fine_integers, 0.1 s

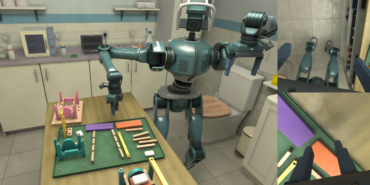R 244 -469 88, -1 0 -100, -93 37 1, 37. L 477 62 406, 0 0 -100, 0 -100 0, 110. Base. Camera 1202 -458 691, -88 11 -45, 11 99 4
24423,-46878,8800,17530,-25969,-65,3718,47651,6183,40558,-31411,-11,1,11000,0,0,0

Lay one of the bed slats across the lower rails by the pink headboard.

27653,-42546,8300,19770,-24395,-132,3718,47663,6167,40566,-31417,-7,4,11000,9,3,0
